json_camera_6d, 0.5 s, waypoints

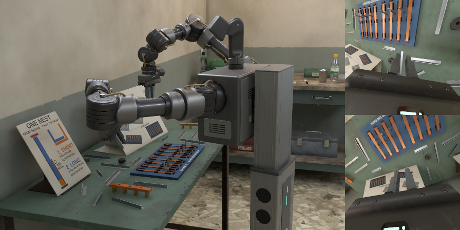R -101 -70 1879, 3 97 25, -55 22 -81, 16. L -205 118 1666, 37 72 58, -40 69 -61, 16. Base. Camera 655, -3 -97 -24
{"right": {"position": [-0.101, -0.070, 1.879], "rotation": [0.838, 0.107, -0.536, -0.545, 0.224, -0.808], "gripper": 0.016}, "left": {"position": [-0.205, 0.118, 1.666], "rotation": [0.841, 0.007, -0.541, -0.396, 0.690, -0.606], "gripper": 0.016}, "base": [0.000, 0.000, 0.000]}

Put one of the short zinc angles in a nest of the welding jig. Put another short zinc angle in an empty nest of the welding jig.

{"right": {"position": [-0.101, -0.071, 1.879], "rotation": [0.838, 0.107, -0.535, -0.545, 0.222, -0.808], "gripper": 0.016}, "left": {"position": [-0.211, 0.100, 1.677], "rotation": [0.805, 0.060, -0.590, -0.546, 0.463, -0.698], "gripper": 0.016}, "base": [0.000, 0.000, 0.000]}
